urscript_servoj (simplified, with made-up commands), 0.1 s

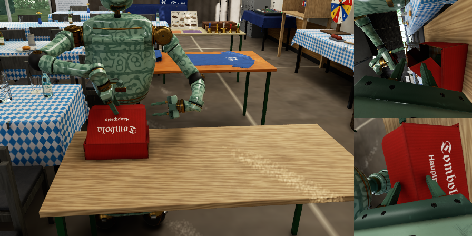R joints 83 26 -95 104 116 -77 10, 376 -7 979, -19 35 -92, 98 -1 -21, 66. L joints 12 39 -16 91 151 -100 7, 366 179 960, -12 -98 -15, 38 10 -92, 40. Torso joints 392. Base. Camera 1895 154 1582, -91 8 -40, 9 100 0
right: servoj([1.4495, 0.4585, -1.6562, 1.8195, 2.0164, -1.3505, 0.1663])
right: rq_move(102)
left: servoj([0.2020, 0.6759, -0.2867, 1.5817, 2.6439, -1.7466, 0.1275])
left: rq_move(162)
set_torso([0.392])
set_base([0.000, 0.000, 0.0000])

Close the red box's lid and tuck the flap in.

right: servoj([1.4487, 0.4581, -1.6563, 1.8180, 2.0167, -1.3504, 0.1652])
left: servoj([0.4182, 0.6586, -0.3761, 1.4511, 2.5666, -1.8897, 0.0735])
set_base([0.000, 0.000, 0.0003])
